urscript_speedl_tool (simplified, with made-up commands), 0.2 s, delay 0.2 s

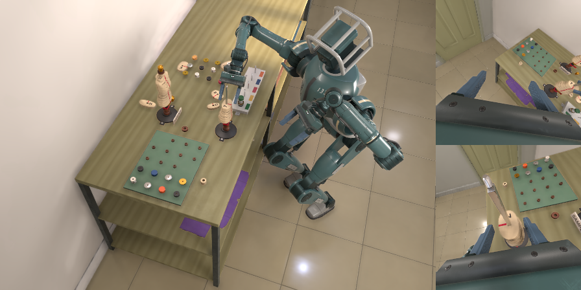R 44 1377 1371, -24 68 -69, -94 1 33, 63. L 260 1188 1011, -70 68 -20, -27 0 96, 91. Base. Camera 1585, 0 78 62, 100 0 0

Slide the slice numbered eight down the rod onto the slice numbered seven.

right: speedl(in_tool([-0.037, 0.032, -0.113, -0.36, -0.04, 0.36]), a=5)
right: rq_move(102)
left: speedl(in_tool([0.000, 0.000, 0.000, 0.00, 0.00, 0.00]), a=5)
left: rq_move(43)
set_base([0.000, 0.000, 0.00])
